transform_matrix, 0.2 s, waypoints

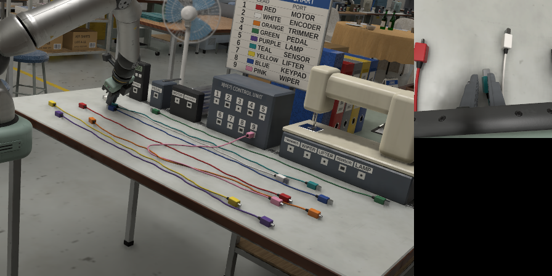R 631 199 829, 18 52 -83, 95 11 28, 14. Base. Camera -611 -1223 1364, 75 58 -32, 64 -75 14
matrix: -0.239 0.954 0.180 0.631 0.845 0.113 0.523 0.199 0.479 0.277 -0.833 0.829; gripper: 0.014
base: 0.000 0.000 0.000

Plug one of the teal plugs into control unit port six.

matrix: -0.220 0.964 0.147 0.632 0.845 0.113 0.522 0.199 0.487 0.239 -0.840 0.837; gripper: 0.028
